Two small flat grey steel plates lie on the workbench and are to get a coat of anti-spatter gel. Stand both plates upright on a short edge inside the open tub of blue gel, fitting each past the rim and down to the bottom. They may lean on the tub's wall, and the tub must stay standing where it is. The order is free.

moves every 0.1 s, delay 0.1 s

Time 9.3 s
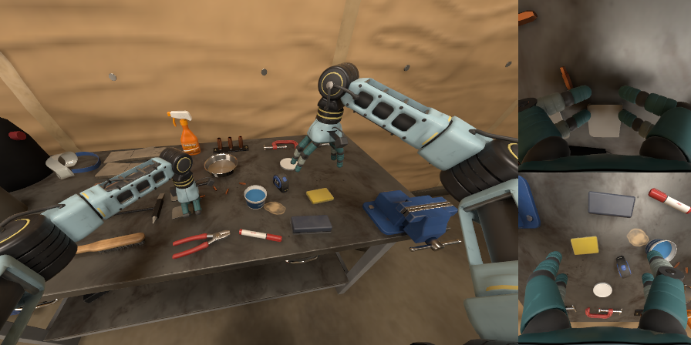C540 R543578354500600500401500484112t519434631i519566631m481566631r481434631e593545300 L440629350501600500534500406030t519523609i519477609m481474610r481526610e406569280

L498491498505500486500m500510495r500490495e482500489
L497487497507500482500
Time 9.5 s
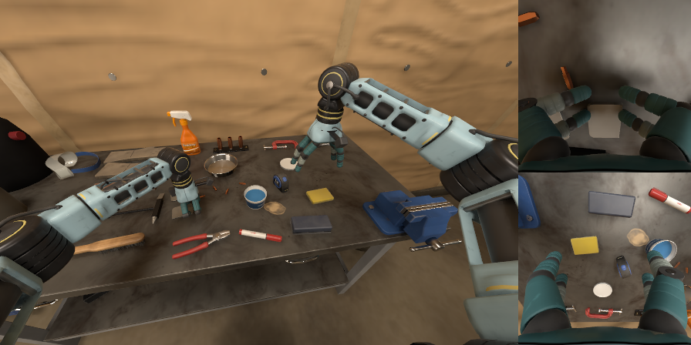C540 R543578354500600500401500484112t519434631i519566631m481566631r481434631e593545300 L440629349505600502534500406030t519523609i519477609m481474610r481526610e403569278

L495484497508500479500m500511494
L494483497508500477500r500489494
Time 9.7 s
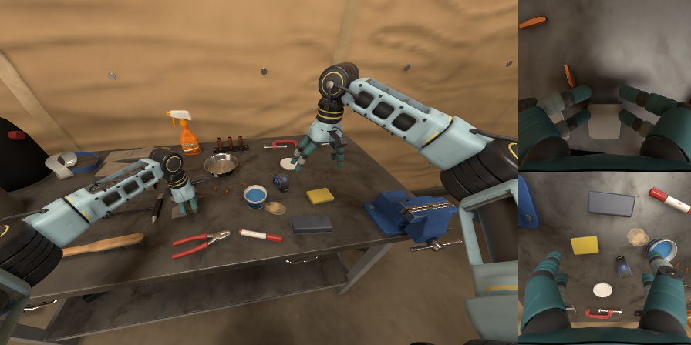C540 R543578354500600500401500484112t519434631i519566631m481566631r481434631e593545300 L440627349513599505534500406030t519523609i519477609m481474610r481526610e401569277

L493483497508500476500m500512493
L492484497508500476500r500488493
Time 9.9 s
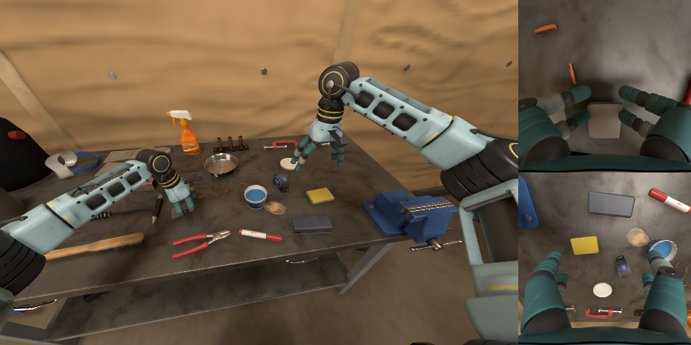C540 R543578354500600500401500484112t519434631i519566631m481566631r481434631e593545300 L440624349525596509534500406030t519523609i519477609m481474610r481526610e397570273

L491485496509500476500
L491485496509500476500m500513493r500487493
